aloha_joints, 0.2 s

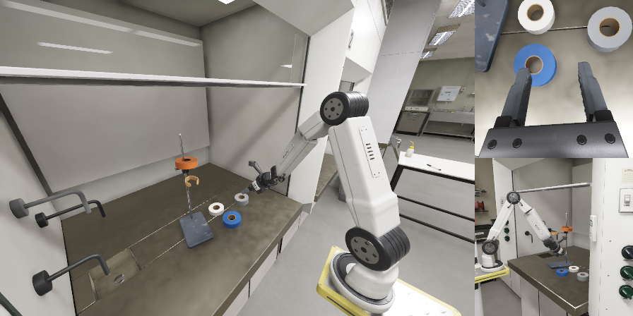R joints 23 23 126 117 25 44, 573 -123 1036, 74 10 -67, 7 -100 -7, 46. Camera 171 410 1483, 61 -69 -39, -75 -66 0
[0.410, 0.400, 2.191, 2.036, 0.440, 0.774, 0.68]

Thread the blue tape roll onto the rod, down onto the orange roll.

[0.350, 0.553, 2.144, 2.328, 0.433, 0.481, 0.68]
